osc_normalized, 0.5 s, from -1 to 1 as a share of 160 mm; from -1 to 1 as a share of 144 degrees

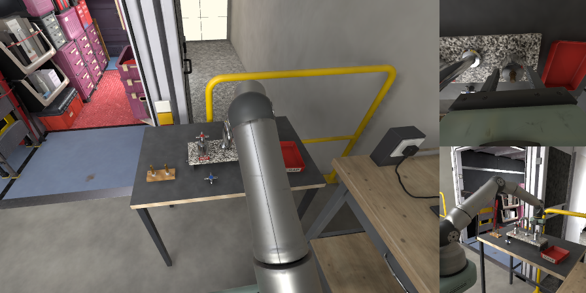R 679 -89 113, 0 0 -100, 4 -100 0, 59. Base. Head -8 44. Camera 14 138 735, 71 -11 -70, -15 -99 0

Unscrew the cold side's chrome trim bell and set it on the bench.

[0.000, 0.000, 0.000, 0.001, -0.001, -0.053, 0.27, 0.000, 0.000, 0.000, 0.000, 0.000]
